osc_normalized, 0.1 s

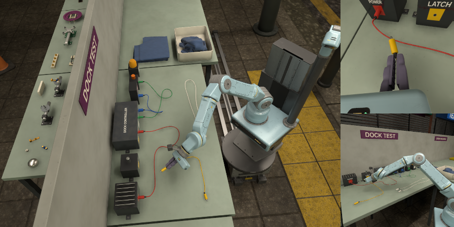R 808 13 89, 85 -11 -52, -14 -99 -2, 4. Base. Camera 1162 559 1297, -37 -52 -77, -78 62 -5

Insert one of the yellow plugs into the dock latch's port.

[0.019, -0.096, -0.018, 0.007, 0.043, -0.152, 1.00, 0.000, 0.000, 0.000]
